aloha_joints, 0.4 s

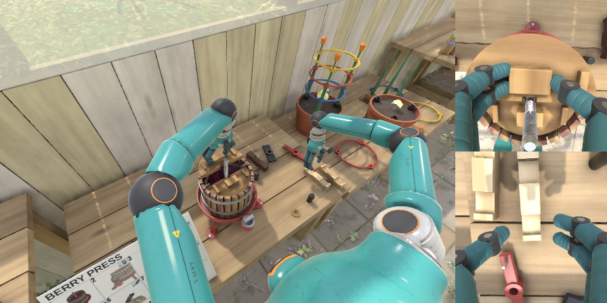R joints 72 85 -67 79 97 -86 -82, 442 -498 95, -26 -1 -97, -5 100 0, 49, tips 0 -33 145, 12 33 147, -12 33 147. L joints 135 25 -100 63 -68 77 -29, 579 -59 307, 19 1 -98, -1 -100 -1, 41, tips 0 28 145, 12 -30 146, -12 -30 146. Torso joints 426. Base. Camera 136 176 905, 56 -35 -75, -54 -84 -1
[2.349, 0.444, -1.740, 1.107, -1.180, 1.344, -0.503, 0.32, 0.000, 0.028, 0.145, 0.012, -0.030, 0.146, -0.012, -0.030, 0.146, 1.251, 1.475, -1.175, 1.383, 1.699, -1.492, -1.431, 0.39, 0.000, -0.033, 0.145, 0.012, 0.033, 0.147, -0.012, 0.033, 0.147, 0.426, 0.000, 0.000, 0.000]

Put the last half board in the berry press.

[2.342, 0.430, -1.743, 1.102, -1.184, 1.337, -0.487, 0.21, 0.000, 0.003, 0.136, 0.012, -0.009, 0.141, -0.012, -0.009, 0.140, 1.250, 1.474, -1.175, 1.382, 1.699, -1.492, -1.431, 0.39, 0.000, -0.033, 0.145, 0.012, 0.033, 0.147, -0.012, 0.033, 0.147, 0.426, 0.000, 0.000, 0.000]
